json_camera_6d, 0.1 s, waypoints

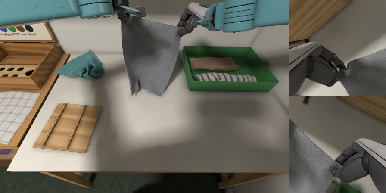R 128 -232 499, -32 25 92, -2 -97 25, 0, tips 14 43 122, 19 56 125, 4 55 124. L -68 -263 467, 10 14 98, 4 99 -15, 0, tips 15 -42 123, 26 -52 125, 4 -54 124. Base. Head 0 52. Camera 520, 0 -62 -78
{"right": {"position": [0.128, -0.232, 0.499], "rotation": [-0.948, -0.061, -0.312, -0.021, -0.967, 0.252], "gripper": 0.000, "thumb": [0.014, 0.043, 0.122], "index": [0.019, 0.056, 0.125], "middle": [0.004, 0.055, 0.124]}, "left": {"position": [-0.068, -0.263, 0.467], "rotation": [0.995, -0.056, -0.088, 0.042, 0.988, -0.148], "gripper": 0.000, "thumb": [0.015, -0.042, 0.123], "index": [0.026, -0.052, 0.125], "middle": [0.004, -0.054, 0.124]}, "base": [0.000, 0.000, 0.000], "head": [0.000, 0.901]}

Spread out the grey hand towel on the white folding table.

{"right": {"position": [0.131, -0.255, 0.473], "rotation": [-0.990, -0.022, -0.141, -0.001, -0.986, 0.164], "gripper": 0.000, "thumb": [0.018, 0.063, 0.113], "index": [0.020, 0.040, 0.118], "middle": [0.004, 0.051, 0.121]}, "left": {"position": [-0.070, -0.262, 0.468], "rotation": [0.994, -0.019, -0.107, 0.003, 0.989, -0.149], "gripper": 0.000, "thumb": [0.018, -0.062, 0.113], "index": [0.020, -0.038, 0.117], "middle": [0.004, -0.048, 0.121]}, "base": [0.000, 0.000, 0.000], "head": [0.000, 0.909]}
